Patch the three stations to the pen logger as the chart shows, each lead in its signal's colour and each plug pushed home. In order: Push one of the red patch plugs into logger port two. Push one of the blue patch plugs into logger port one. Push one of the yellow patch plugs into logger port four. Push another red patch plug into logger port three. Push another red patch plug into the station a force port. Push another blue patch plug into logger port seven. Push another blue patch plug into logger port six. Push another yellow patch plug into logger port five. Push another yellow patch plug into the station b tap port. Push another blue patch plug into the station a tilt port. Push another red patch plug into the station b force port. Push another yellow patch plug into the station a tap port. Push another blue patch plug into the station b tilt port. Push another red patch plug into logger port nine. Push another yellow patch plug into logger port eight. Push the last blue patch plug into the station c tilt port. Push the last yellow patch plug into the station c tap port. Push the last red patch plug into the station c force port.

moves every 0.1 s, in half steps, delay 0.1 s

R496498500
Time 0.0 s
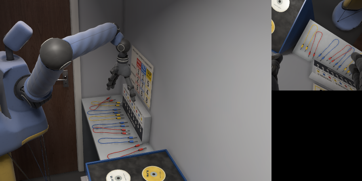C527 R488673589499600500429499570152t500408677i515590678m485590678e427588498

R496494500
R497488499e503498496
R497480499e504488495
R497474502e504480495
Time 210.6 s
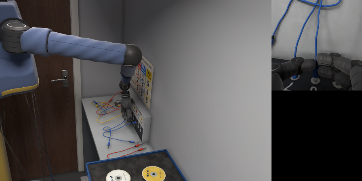C527 R500767665511599489469514594002t500487658i515508659m485513660e497618587

R523498508
R520498507
R515496506
hold
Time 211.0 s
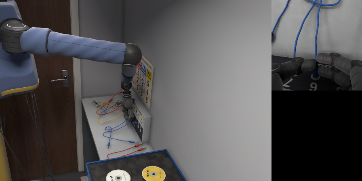C527 R502767666511599489469514594002t500487657i515508659m485513660e497618587

R505496502
R500496500
R496496500
R492498498
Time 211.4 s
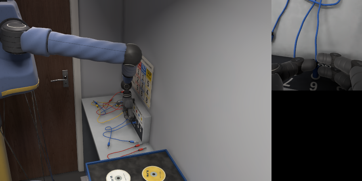C527 R502767666511599490469514594002t500487658i515508659m485513660e497618587

Rt500499500i500502500m500498499
Rt500494501i500508501m500503500
Rt500491502i500511501m500507500
Rt500493501i500510501m500507500
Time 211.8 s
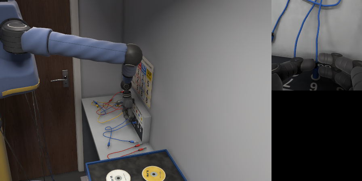C527 R501767665511599489469514594014t500481659i515517660m485518660e497618586

R497496502t500496500i500506500m500506500
Rm500502500
hold
hold
hold
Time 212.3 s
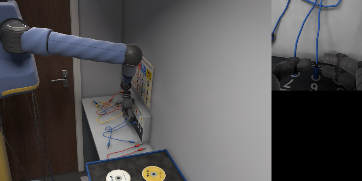C527 R501767666511599490469513594020t500478658i515521660m485521660e497618586

R490478499
R482458501
R474454523504500503500
R466460551507500508500e501484518
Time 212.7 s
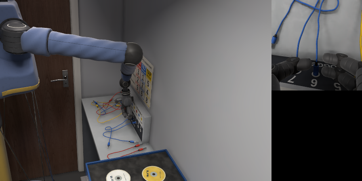C527 R498760668511599491469512594020t500478658i515521660m485521660e498615585

R462458576508504510500
R464450596507508505500
R467444605505512502500e495488569
R470442606503512501500e492482580
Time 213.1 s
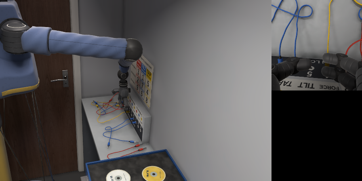C527 R490750687506600496474506596020t500478658i515521660m485521660e497611597

R470444608503514501500e488486582
R470452610504514500500e485492584
R469464613503514498500e480502591
R469472618503514498500e474506597
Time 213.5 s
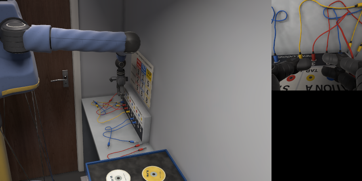C527 R483739714506600498486503599020t500478658i515521660m485521660e494609616

R470484619503512498500e468510600
R472494618503512498500e462516601
R474516610503512498500e459532596
R482534599503510498500e456540590
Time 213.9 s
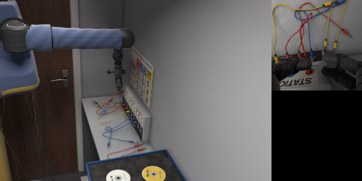C527 R478741740506600499495502600020t500478658i515521660m485521660e486612639

R488558577503506498500e458552573
R494574556503504498500e462558555
R501584534e467562543
R504584520e471562530
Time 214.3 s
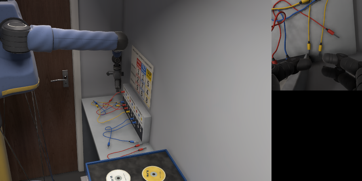C527 R477755751505600499498501600020t500478658i515521660m485521660e477623653

R507568512e477550520
R504550507
R501526502
hold
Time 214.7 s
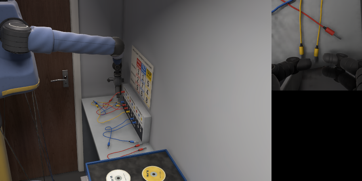C527 R478767753506600500498500600020t500478658i515521660m485521660e473631656

hold
hold
hold
hold
R499526503500504500500
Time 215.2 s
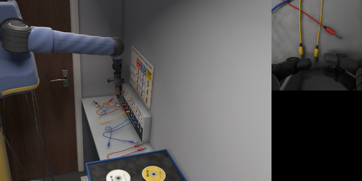C527 R478767753506600500498500600020t500478658i515521660m485521660e473631656

R500552504500510500500
R497560504500508500500
R497552504501504497500
R498540501501502497500
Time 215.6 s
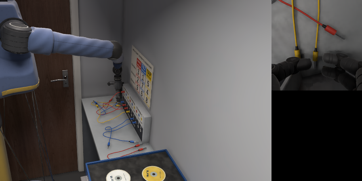C527 R479779754506600500503500600020t500478658i515521660m485521660e469640658

R497524499
R497510499
hold
R497502504500494500500
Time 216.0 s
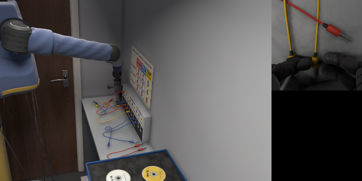C527 R479782754507600500504500600020t500478658i515521660m485521660e467642659

R498502505500490500500e491498512
R497502506502488499500t500499501
R498502505502486499500
R499504507500488500500
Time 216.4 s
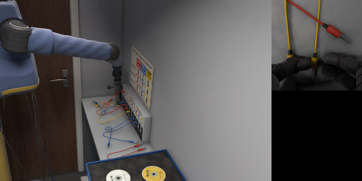C527 R478783755507600500495500600020t500478659i515521660m485521660e467641661

R499504507500488500500
R496504509502488499500
R494504510502488499500
Ri500502502
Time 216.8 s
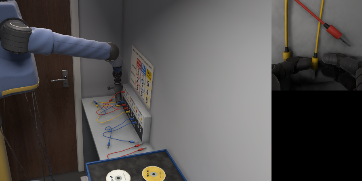C527 R479784757507600501487500599020t500478658i515519659m485521660e465641662

R495502503500498500500
R495502503
Rt500505501i500497502m500495500
hold
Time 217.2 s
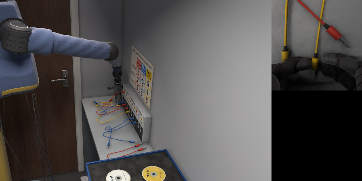C527 R479784757506600501485500599018t500479658i515518659m485520660e465641663

R496500500t500504500i500497501m500495500
R496494500t500503500i500496501m500495500
R496492500t500503500i500496501m500495500
Rt500499500i500501501m500498500
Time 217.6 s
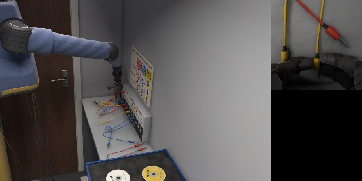C527 R478783757506600501485500599009t500483659i515515660m485515661e465641663

Rt500502497i500499498m500498498
Rt500505496i500496497m500496497
Rt500508495i500493496m500494496
Ri500494497m500495497
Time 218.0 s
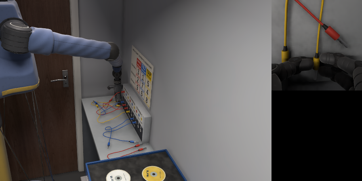C527 R478783757506600501485500599008t500483658i515514659m485514660e466641662

R496486500t500507497i500494498m500494498
R493462499499500503500t500507497
R492440498
R490426499499500503500t500508497i500493497m500493497e518454495
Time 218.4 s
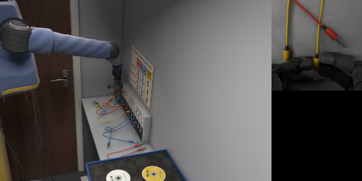C527 R477778757505600501485500599007t500484658i515514660m485513660e468636661

R486416499500498504500e520446496
R481404499498496505500
R478396498
R477390499497496504500
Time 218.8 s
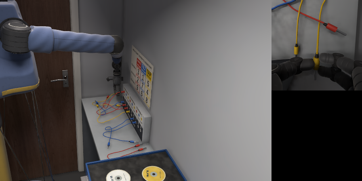C527 R475759757503600501483499599007t500484658i515514660m485513660e474623657

R472384499497494504500e512430498
R472384499497494504500e510428497
R475380500499494503500e510430494
R479380500497494504500e507434496
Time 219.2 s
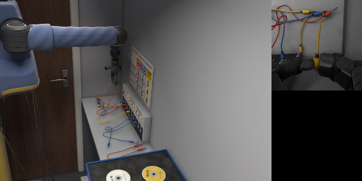C527 R469734756502600501479499598007t500484658i515514660m485513660e478607653

R487380501497494502500e500430500
R492382502498494501500e499432498
R498382505498492501500e496428497
R507382508497492499500
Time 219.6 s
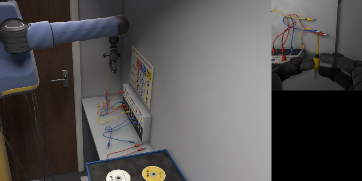C527 R468708756502600501475499597007t500484659i515513660m485513660e479590651

R511382508499494498500e486414503
R512382509501494497500e473380506
R510388506e461366508
R505398504500496500500e462388505
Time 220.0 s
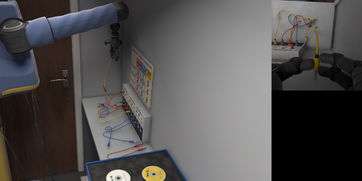C527 R471680757504600501470500595007t500484659i515513660m485513660e474565651

R502406503i500492496e465412503
R501414502e465422503
R500428500e472444504
R498442501
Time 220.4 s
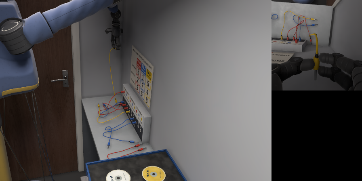C527 R472664758504600502468500595006t500484659i515513660m485513660e467546649

R497462502
R497482502
hold
hold
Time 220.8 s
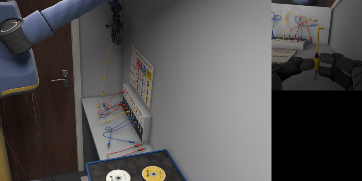C527 R472657758503600502468500595006t500484659i515513660m485513660e466544649

hold
hold
hold
hold
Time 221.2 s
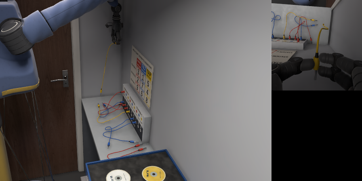C527 R472657758503600501468500595006t500484659i515513660m485513660e466544649

hold
hold
hold
hold
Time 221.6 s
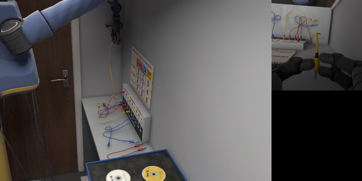C527 R472657758503600501468500595006t500484659i515513660m485513660e466544649

hold
hold
hold
hold
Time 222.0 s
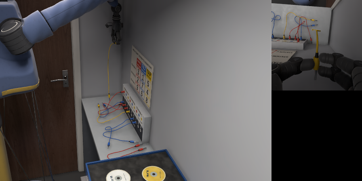C527 R472657758503600501468500595006t500484659i515513660m485513660e466544649

hold
hold
hold
hold
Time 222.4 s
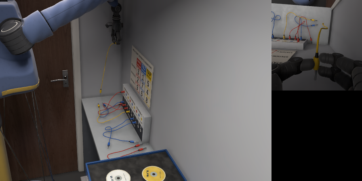C527 R472657758503600501468500595006t500484659i515513660m485513660e466544649

hold
hold
hold
hold
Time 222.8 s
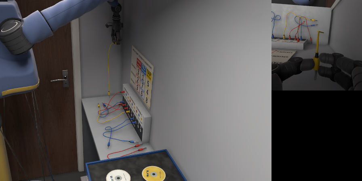C527 R472657758503600501468500595006t500484659i515513660m485513660e466544649

hold
hold
hold
hold
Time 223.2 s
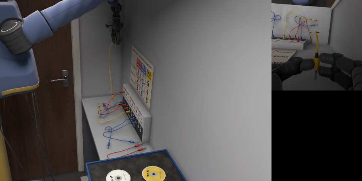C527 R472657758503600501468500595006t500484659i515513660m485513660e466544649

hold
hold
hold
hold
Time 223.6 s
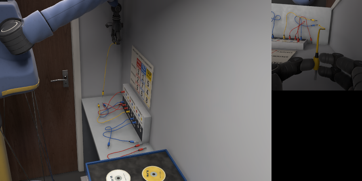C527 R472657758503600501468500595006t500484659i515513660m485513660e466544649

hold
hold
hold
hold
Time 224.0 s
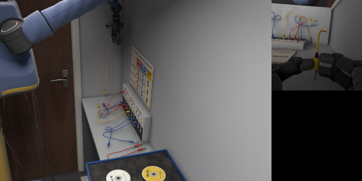C527 R472657758503600501468500595006t500484659i515513660m485513660e466544649

Ri500492495m500494497
hold
hold
hold
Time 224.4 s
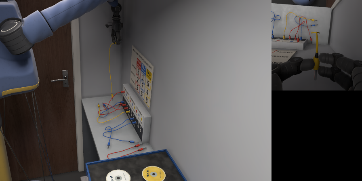C527 R472657758503600501468500595006t500484659i515513660m485513660e466544649

hold
hold
hold
hold
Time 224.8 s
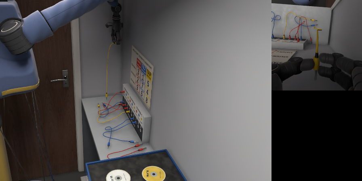C527 R472657758503600501468500595006t500484659i515513660m485513660e466544649

hold
hold
hold
hold
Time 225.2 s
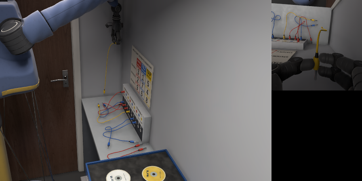C527 R472657758503600501468500595006t500484659i515513660m485513660e466544649

hold
hold
hold
hold
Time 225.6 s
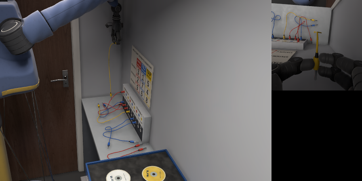C527 R472657758503600501468500595006t500484659i515513660m485513660e466544649

hold
hold
hold
hold
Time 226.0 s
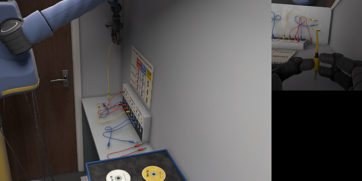C527 R472657758503600501468500595006t500484659i515513660m485513660e466544649

hold
hold
hold
hold
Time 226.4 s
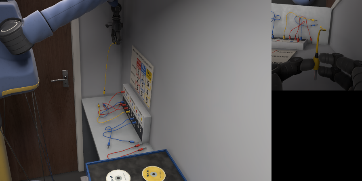C527 R472657758503600501468500595006t500484659i515513660m485513660e466544649

hold
hold
hold
hold
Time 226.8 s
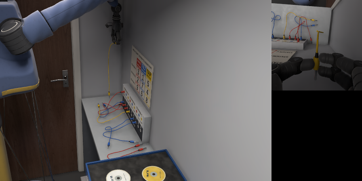C527 R472657758503600501468500595006t500484659i515513660m485513660e466544649

hold
hold
hold
hold
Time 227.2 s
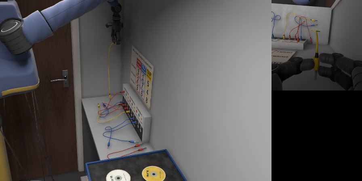C527 R472657758503600501468500595006t500484659i515513660m485513660e466544649

hold
hold
hold
hold
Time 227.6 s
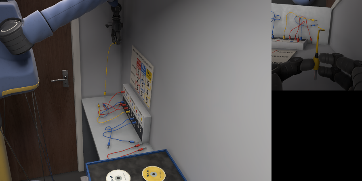C527 R472657758503600501468500595006t500484659i515513660m485513660e466544649

hold
hold
hold
hold
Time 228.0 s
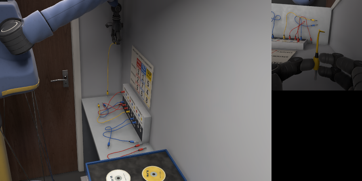C527 R472657758503600501468500595006t500484659i515513660m485513660e466544649

hold
hold
hold
hold
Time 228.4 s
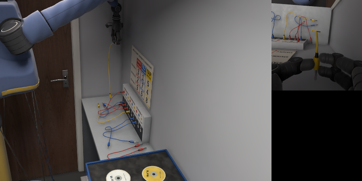C527 R472657758503600501468500595006t500484659i515513660m485513660e466544649

hold
hold
hold
hold
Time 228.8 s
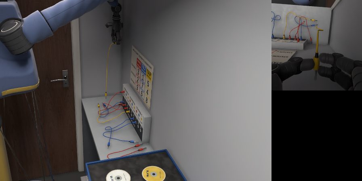C527 R472657758503600501468500595006t500484659i515513660m485513660e466544649

hold
hold
hold
hold
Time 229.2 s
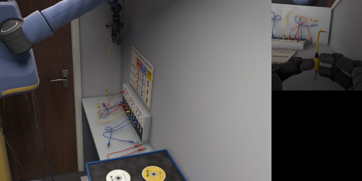C527 R472657758503600501468500595006t500484659i515513660m485513660e466544649

hold
hold
hold
hold
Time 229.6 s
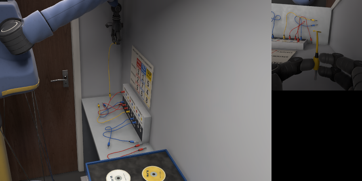C527 R472657758503600501468500595006t500484659i515513660m485513660e466544649

hold
hold
hold
hold
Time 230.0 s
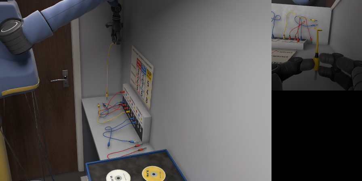C527 R472657758503600501468500595006t500484659i515513660m485513660e466544649

hold
hold
hold
hold
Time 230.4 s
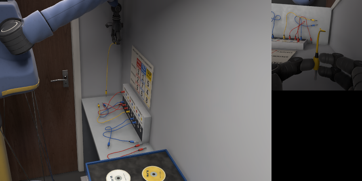C527 R472657758503600501468500595006t500484659i515513660m485513660e466544649

hold
hold
hold
hold
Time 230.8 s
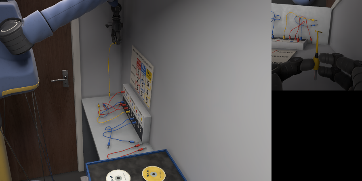C527 R472657758503600501468500595006t500484659i515513660m485513660e466544649

hold
hold
hold
hold
